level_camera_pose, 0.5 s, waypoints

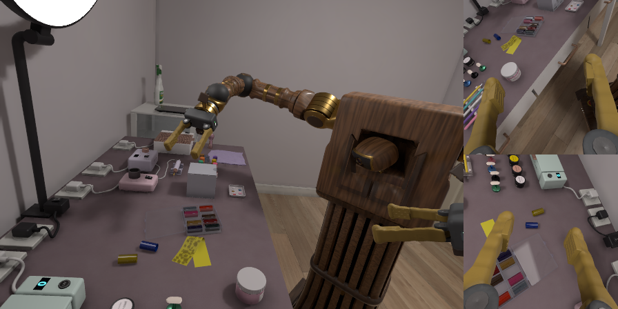R -103 220 621, -34 59 -73, -92 -4 39, 65. L 318 241 396, -66 44 61, 68 1 73, 100. Camera 464, 4 34 94, 99 -11 0
R474555405466559427408496539065 L580560349434544561568501573100

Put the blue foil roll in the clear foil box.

R460600384489567427401500515058
